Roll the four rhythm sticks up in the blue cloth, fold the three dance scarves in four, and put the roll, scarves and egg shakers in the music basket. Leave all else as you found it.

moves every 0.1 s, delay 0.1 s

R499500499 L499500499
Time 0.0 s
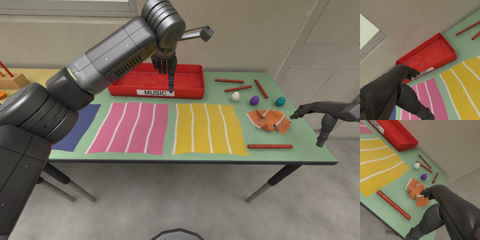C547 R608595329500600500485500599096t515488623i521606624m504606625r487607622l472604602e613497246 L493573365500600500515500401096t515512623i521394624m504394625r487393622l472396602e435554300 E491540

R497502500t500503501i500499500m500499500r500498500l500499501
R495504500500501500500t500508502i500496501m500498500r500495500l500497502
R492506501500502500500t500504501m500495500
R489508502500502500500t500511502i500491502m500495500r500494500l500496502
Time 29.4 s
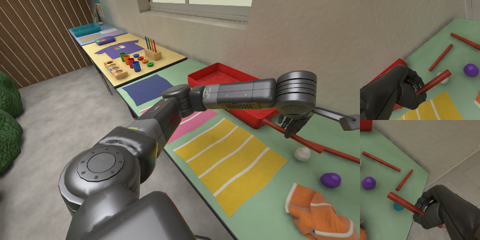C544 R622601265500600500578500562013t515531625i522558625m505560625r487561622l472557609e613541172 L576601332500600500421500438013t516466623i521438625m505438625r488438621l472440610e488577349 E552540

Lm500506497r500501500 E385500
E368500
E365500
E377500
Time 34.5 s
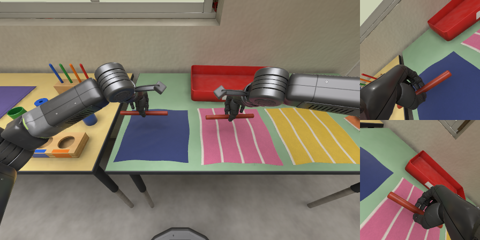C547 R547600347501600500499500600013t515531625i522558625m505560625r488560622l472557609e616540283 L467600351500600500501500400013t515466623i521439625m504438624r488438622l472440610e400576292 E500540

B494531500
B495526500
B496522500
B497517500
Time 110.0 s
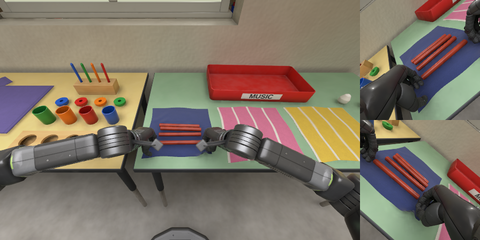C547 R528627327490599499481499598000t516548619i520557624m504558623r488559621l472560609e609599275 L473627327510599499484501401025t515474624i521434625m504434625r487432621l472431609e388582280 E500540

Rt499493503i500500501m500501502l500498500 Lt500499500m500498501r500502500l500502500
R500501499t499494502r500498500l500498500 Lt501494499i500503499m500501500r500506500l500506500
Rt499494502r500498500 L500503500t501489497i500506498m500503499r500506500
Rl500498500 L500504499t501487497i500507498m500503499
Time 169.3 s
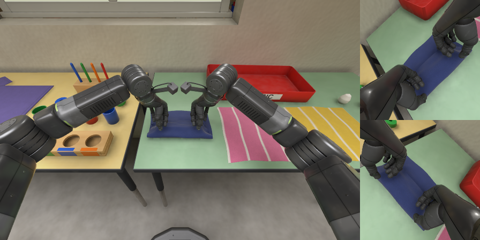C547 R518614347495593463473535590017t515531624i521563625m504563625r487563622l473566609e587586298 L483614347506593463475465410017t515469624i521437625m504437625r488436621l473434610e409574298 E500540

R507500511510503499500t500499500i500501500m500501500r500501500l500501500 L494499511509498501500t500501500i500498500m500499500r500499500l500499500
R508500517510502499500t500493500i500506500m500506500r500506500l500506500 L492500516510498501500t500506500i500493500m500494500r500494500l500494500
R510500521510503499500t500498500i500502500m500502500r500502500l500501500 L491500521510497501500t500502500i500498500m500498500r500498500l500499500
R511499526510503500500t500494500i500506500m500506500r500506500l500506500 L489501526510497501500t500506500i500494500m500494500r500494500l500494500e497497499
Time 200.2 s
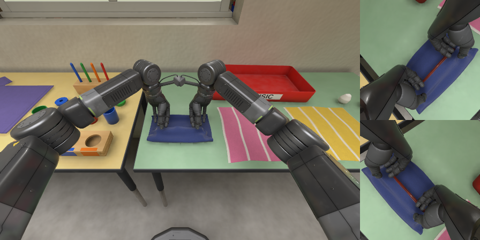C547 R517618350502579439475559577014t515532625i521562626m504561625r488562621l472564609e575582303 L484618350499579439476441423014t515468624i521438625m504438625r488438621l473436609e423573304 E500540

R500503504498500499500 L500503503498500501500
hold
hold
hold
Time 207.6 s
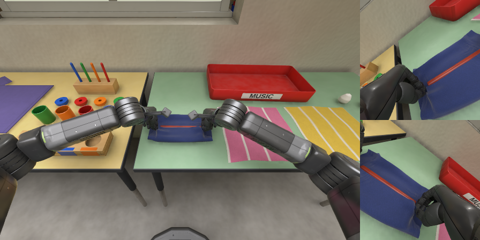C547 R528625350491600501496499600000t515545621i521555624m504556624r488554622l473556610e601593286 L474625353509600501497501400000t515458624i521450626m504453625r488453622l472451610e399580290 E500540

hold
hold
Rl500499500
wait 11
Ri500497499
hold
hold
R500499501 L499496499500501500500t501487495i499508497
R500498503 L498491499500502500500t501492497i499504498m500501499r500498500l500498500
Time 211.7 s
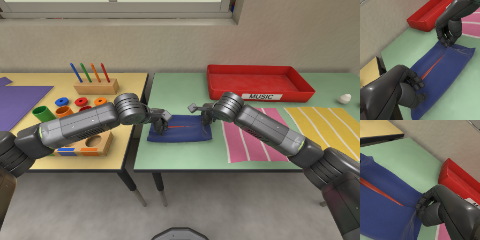C547 R528624358491600501496499600000t514545621i521554624m504556624r488553622l473555610e598593289 L483622346512599492470496405012t515467625i521439626m504440625r488439622l472437609e399579291 E500540

L500500498
hold
Lm500497501
L500500500m500499500
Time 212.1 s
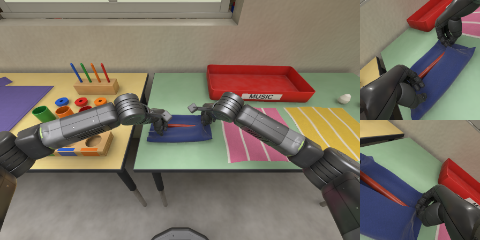C547 R528625358491600501496499600000t514545621i521554624m504556624r488553622l473555610e598593289 L483622346512599492470496405012t515467625i521439626m504440625r488439622l472437609e399579291 E500540

hold
hold
L500500499
Lt500501500i500499500m500499500r500498500l500499500
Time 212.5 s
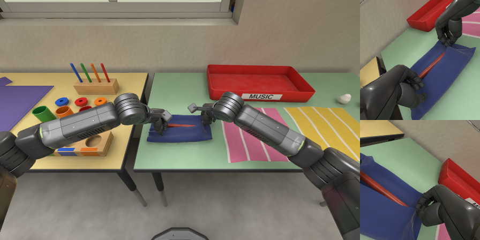C547 R528624358491600501496499600000t514545621i521554624m504556624r488553622l473555610e598593289 L483622346512599492470496405013t515467625i521439626m504439625r488439622l472437609e399579291 E500540

L499498499t500502500l500498500
L499496499t500501500l500499500
L499493499t500504500i500496500m500496500r500496500l500496500
L498492499501499500500t500501500i500499500m500499500r500499500l500499500
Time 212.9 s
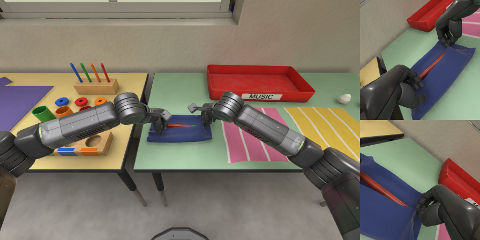C547 R528624358491600501496499600000t514545621i521554624m504556624r488553622l473555610e598593289 L483621346512599492470496405015t515468625i521438626m504438625r488437622l472435609e399578291 E500540

L496493500501496501500t500506500i500494500m500494500r500494500l500494500
L494495501502492501500t500501500i500499500m500499500r500499500l500499500
L491496501502490502500t500506500i500494500m500494500r500494500l500494500
L488497502502490502500t500501500i500499500m500499500r499500500l500499500
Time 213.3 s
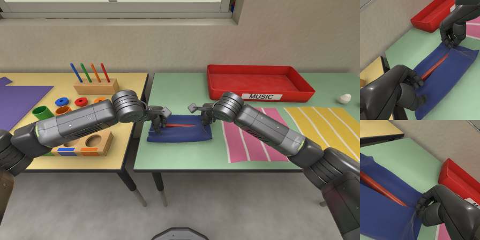C547 R528624358491600501496499600000t514545621i521554624m504556624r488553622l473555610e598593289 L481618346512599495477498403023t515472625i521434626m504434625r488433622l472431609e398577291 E500540

L485498504502490503500t500506500i500494500m500494500r500495500l500494500
L482499504502490503500t500501500i500499500m500499500r500500499l500500499
L484499503502492502500t500506500i500494500m500494500r500494500l500495500
L488500503502494501500t500506500i500494500m500494500r500494500l500494500
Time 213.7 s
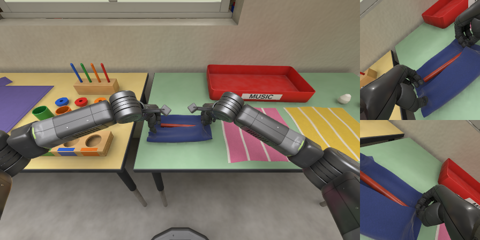C547 R528624358491600501496499600000t514545621i521554624m504556624r488553622l473555610e598593289 L476617348509600498489499401032t515476625i521430626m504429625r487430621l472427609e397577290 E500540

L493500501501496501500
hold
hold
hold
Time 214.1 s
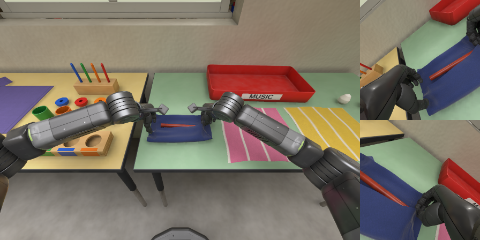C547 R528624358491600501496499600000t514545621i521554624m504556624r488553622l473555610e598593289 L472617349507600501496501400043t515482625i521424626m504424625r487424621l472421609e396577289 E500540

L501502502496500501500t500499500i500502500m500502500r500501500l500502500
L502503504492501501500t500496500i500504500m500503500r500503500
L504504506489501501500t500495500i500502500m500501500r500504500l500504500
L504505506487500502500t501491499i500503499m500501500r500505500l500505500
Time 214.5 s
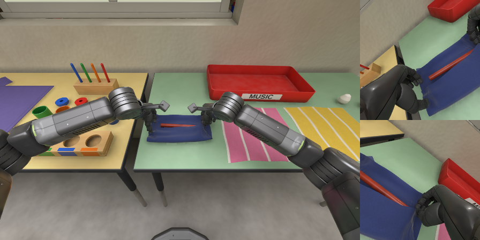C547 R528624358491600501496499600000t514545621i521554624m504556624r488553622l473555610e598593289 L473618350506600493495494400039t515480625i521426626m504426625r487425621l472423609e398576290 E500540

L503507505487500502500t500497500i500503500m500504500
L502508503489500502500t500497500i500503500m500502500e512495509
L501511501493500501500t500502500i500501500
L500513499t500501500i500501500m500502500
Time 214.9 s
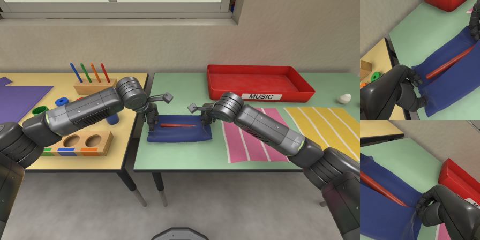C547 R528624358491600501496499600000t514545621i521554624m504556624r488553622l473555610e598593289 L473621351504597477495477403031t515475624i521430625m504428625r487429621l472428609e403575295 E500540

L500513498
L499509499
L500505497
L500502495
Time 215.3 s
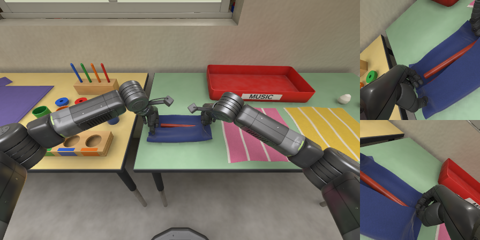C547 R528625358491600501496499600000t514545621i521554624m504556624r488553622l473555610e598593289 L473625351504597475495476403031t515476624i521430625m504430625r487430621l472428609e404577295 E500540

L500501492
L500500491
L500500491
L500500493
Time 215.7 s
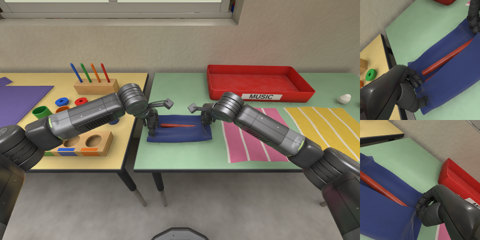C547 R528625358491600501496499600000t514545621i521554624m504556624r488553622l473555610e598593289 L474625348504597475495476403031t515476624i521430625m504430625r487430621l472428609e403577294 E500540

L500500495
hold
L500500499
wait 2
L500500501t500499500i500501500r500505500l500505500
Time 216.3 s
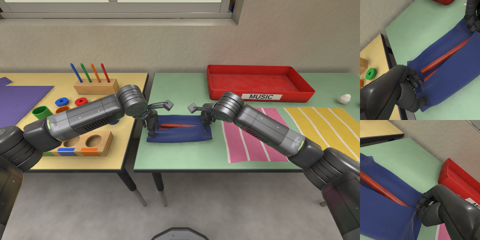C547 R528625358491600501496499600000t514545621i521554624m504556624r488553622l473555610e598593289 L473625347504597475495476403031t515476624i521430625m504430625r487430621l472428609e402577294 E500540

L500501502t500494499i500503499m500501500r500506500l500506500
L500501503t500495500i500505500m500505500r500504500l501504500
L500501502r500504500l501504500
L500501502t500497500i500503500m500505500
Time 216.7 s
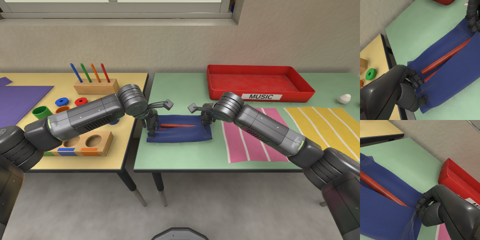C547 R528625358491600501496499600000t514545621i521554624m504556624r488553622l473555610e598593289 L473625348504597475495476403023t515472624i521434625m504433625r487435621l472433609e403577294 E500540

L501501503t500497500i500505500m500505500r500505500l500505500
L501501503t500496500i500505500m500505500
L500500503m500505500r500505500l500505500
L500500502t500496500i500505500m500505500
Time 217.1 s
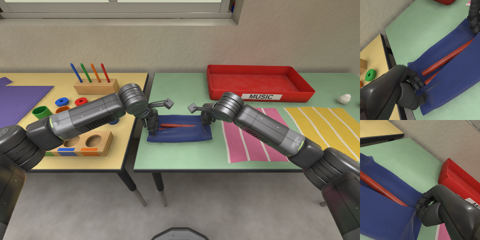C547 R528625358491600501496499600000t514545621i521554624m504556624r488553622l473555610e598593289 L474626349504597475495476403016t515469624i521438625m504438625r487439622l473437609e404577294 E500540

L500501502t500496500i500505500m500505500r500505500l500505500
L500501503t500496500i500505500m500505500r500505500l500506500
L500501503t500496500i500506500m500505500r500505500l500506500
Lt500496500i500505500m500505500r500505500l500506500
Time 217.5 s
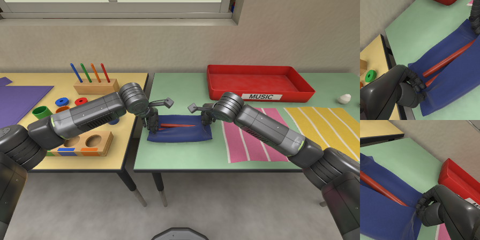C547 R528625358491600501496499600000t514545621i521554624m504556624r488553622l473555610e598593289 L474626351504597475495476403006t515464624i521444626m504444625r487444622l472443610e404578295 E500540

Lt500496500i500506500m500505500r500505500l500506500
Lt500496500i500506499m500505500r500505500
Lt500495500i500505499m500505500r500504500
Lt500494500
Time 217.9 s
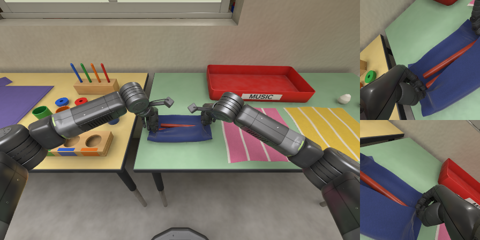C547 R528625358491600501496499600000t514545621i521554624m504556624r488553622l473555610e598593289 L474626351504597475495476403000t515461625i521449626m504450626r487450622l472450610e405577295 E500540

Lt500494500
Lt500493499
Lt501492497i499505498m500503498
Lt501487496i499508497m500504498
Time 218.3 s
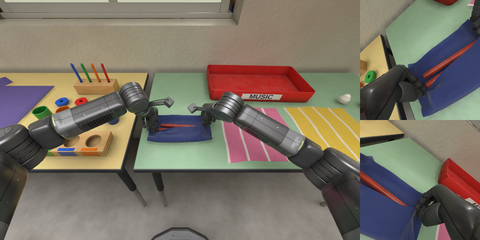C547 R528625358491600501496499600000t514545621i521554624m504556624r488553622l473555610e598593289 L474626351504597475495476403000t515459626i522450626m504452626r487453622l472451610e404577295 E500540

Lt502483494i499511496m501505497
Rt502504499i500496499 Lt502482494
Rt503511495i499492497m500497499 Lt503475489i497515493m501507496
Rt503514494i499490497r500499500 Lt503472488i496516493m501508496
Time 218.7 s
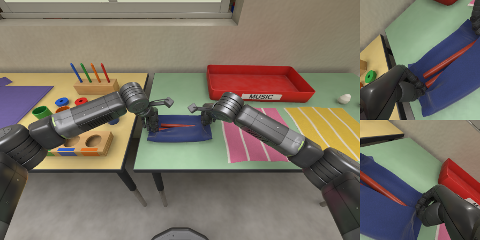C547 R528625358491600501496499600000t514545621i521554624m504556624r488553622l473555610e598593289 L474626351504597475495476403000t515457625i523451625m504453626r487453622l472451610e404577295 E500540

Rt503514494i499490496m500496498
Rl500499500 Li495510495
Rt501489505i501502501m500502502r500499500l500498500 Li496512494
Rt501493505i501498501m500498502r500495500l500494500 Li496513494
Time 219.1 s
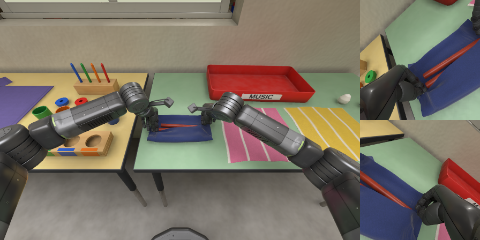C547 R528625358491600501496499600000t513549620i521554624m504555624r488552622l473554610e598593289 L474626351504597475495476403000t514453624i522453625m506451627r487453622l472451610e404578295 E500540

Rt502494504i500497501r500499500l500499500
Rt501501502i500495500m500495500r500497500l500497499
Rt501504500i500494499m500494500r500497500l500498499
Rt501505500i500494498m500494500r500497500
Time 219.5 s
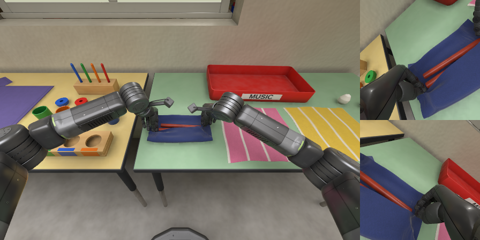C547 R528625358491600501496499600000t514542625i521552626m504552626r487550622l472551609e598593289 L474626351504597475495476403000t514452624i522453625m506450627r487453622l472451610e404578295 E500540

Rt501506498m500498499l500499500
Rt502517494i498490496m501496497
Rt503528488i497484493m501492495
Rt504530487i497482492m501491496
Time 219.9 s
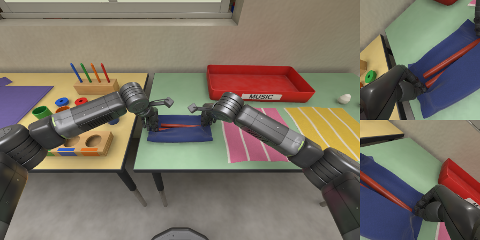C547 R528625358491600501496499600000t514543625i522551626m504550626r487547622l472549609e598593289 L474626351504597475495476403000t514452624i522453625m506450627r487453622l472451610e404578295 E500540

Rt504528488
Ri495487494
hold
R500499498499500500500t501494501i498502500m501501499r500504500l500503500 L500499499
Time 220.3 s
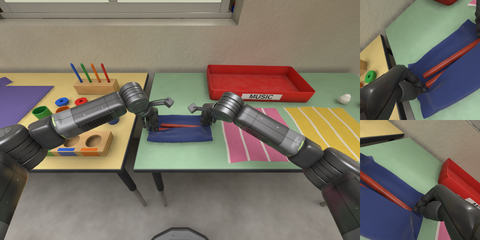C547 R528625358491600501496499600000t513551623i523548625m503550626r487547622l472549609e598593289 L474626351504597475495476403000t514452624i522453625m506450627r487453622l472451610e404578295 E500540

R500498497498500500500t501492501i500502501l500504500 L499497499501500500500
R501495496496499499500i501502501m500501500 L499494498502500499500
R501494494495499499500t501495500 L498492498503500499500
R501492493493499499500i501500500 L499490498504500499500
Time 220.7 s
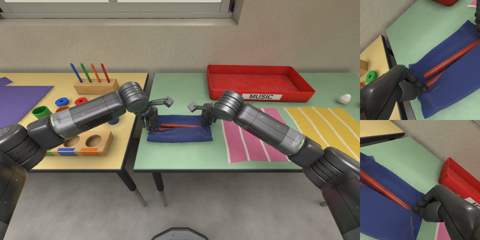C547 R528624357492600498496502600000t513548623i522550626m503551626r487551622l472552609e597592289 L473625351504597477495477403000t514452624i522453625m506450627r487453622l472451610e404577295 E500540

R501492492493499499500t500495500i501502500 L499490498504499499500
R502493493494499499500t500496500 L499491498
R502496494495499499500t500497500i501503501 L498493498502500499500t501505501i499497501m498500498r500496500l500496500
R501497496t500499500m499501500
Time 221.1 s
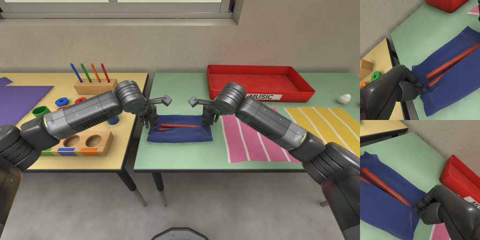C547 R529620354493599488494512599000t512546621i522547625m503550626r487551622l472553609e597589291 L473621351506598481496482402000t514452624i522453625m506450627r487453622l472451610e401576293 E500540

R500498498i502504501 L500499499r500497500
Rt499499500 Lt501504500i500498500m499500499
Rm500501501
L500500499m499499500
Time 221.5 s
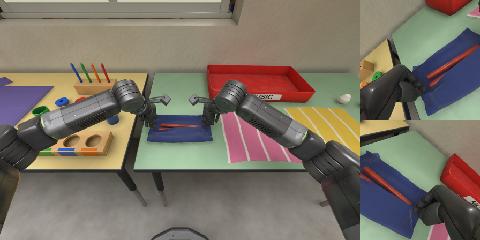C547 R529620353494599486494514599000t512546621i523547625m502551626r487551622l472553609e597589292 L473620351506598482495483402000t513454624i522451625m504449626r487449622l472447610e401576293 E500540

Lt501502500i501497501
hold
Rt500499500
Lt501501500m500501500
Lt501500500i501497501
Rt500499500
Rt500498500i502506502 Lt501501500
R500500498t500495501i503509503m500502500r500502500l500502500 L500500498502500500500t501504500i502494501m500498499r500497500l500498500
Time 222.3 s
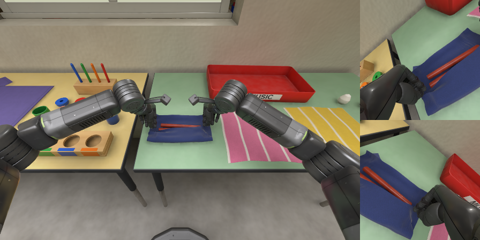C547 R529620353494599486494514599000t511545621i523546624m502552627r487551622l472553609e597589292 L473620351506598482495482402000t512456623i523451625m503448626r487449622l472447610e401576293 E500540

R500500497502500500500t500490501i502512503m499505500r500506500l500505500 L500499496503499500500t501507501i501494501m500496500r500495500l500496500
R500499497t499487502i500511502m499510501r500508500l500506500 L500499495503499500500t500512501i501487502m500491501r500492500l500493500
R500499497503501500500t500492501i499507500m500506499r500506500l500506500 L499499494503500500500t501506501i500492501m501496501r500496500l500495500
R500499497503501500500t501492501i500510501m501508500r500505500l500508500 L499500495504500500500t501508500i500493499m501493499r500493500l500492500
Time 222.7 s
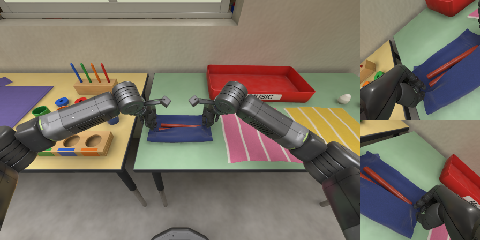C547 R529619353494599488494512599007t511535622i524555627m501559627r487557622l472558609e597589291 L473619350506599486496486401005t513464624i523446627m503442626r487443622l472442610e400576293 E500540

R500500496503500500500t502497501i500507500m501502499r500503500l500505500 L500500495504500500500t501501500i499495499m501499499r500498500l500497500
R500500496503500500500t502493501i500510499m501507500r500508500l500508500 L500499495504499500500t501506500i499492498m500493499r500493500l500493500
R501501496504500500500t502498501i499508499m501501499r500504500l500503500 L500500495504499500500t501502501i499494500m500498500r500498500l500498500
R501501497504501500500t501494500i499510498m501507499r500508500l500507500 L500500495505500500500t501507501i499492500m500493500r500493500l500493500
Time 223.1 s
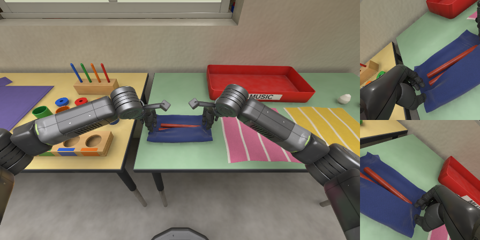C547 R529619352494600493495507600019t513529623i523561628m503565626r487564622l472566609e598590290 L472619348506599491497491400016t514469624i522439626m503438625r487438622l472435610e398577291 E500540

R500500497503501500500t501500501i499503499m501500500r500501500l500501500 L500500496504500500500t501503501i499496500m501497500r500496500l500497500
R500500498503501500500t501494500i499506499m501506500r500506500l500506500 L500500496504500500500t501508500i499492500m501492500r500491500l500491500
R500500497503500500500t501497500i499503499m500503500r500503500l500503500 L500501497504499500500t500502500i500498500m500498500r500497500l500498500
R500500497503500501500t501492500i499508499m500509499r500509500l501509500 L500501497504499499500t500507500i500494500m500493500r500493500l500493500
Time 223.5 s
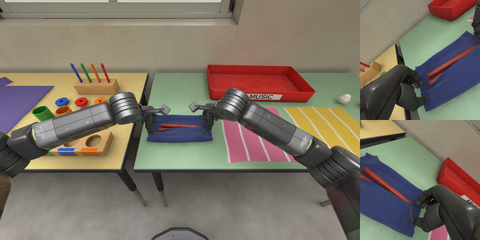C547 R529619351494600497496502600029t514525624i522569626m504569626r487569622l472571609e600590289 L472619347506600497497497400029t515475625i521431626m504431625r487431622l472429610e397578290 E500540

R500502498503500501500t501492501i499507500m500508500r500508500l501508500 L500502498503500499500t500508500i500493500m500492500r500493500l501493499
R500506499m500506500 L500506498502500500500
R500511499t500497500i500503500 L500510498m500496500
R500514499 L500514498
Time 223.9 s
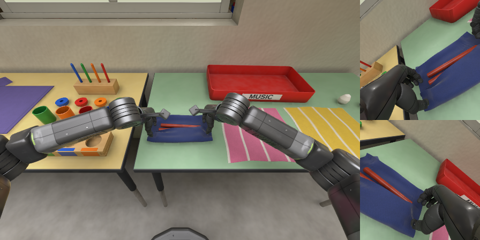C547 R529621351493600500496499600045t515517625i521576626m504577625r487577622l473579609e601592287 L473621347507600501498501400044t515483625i521424626m504423626r487423622l473421609e396579289 E500540

R500514498 L500514499
R500512499 L500512499
R501508499 L500508499
hold
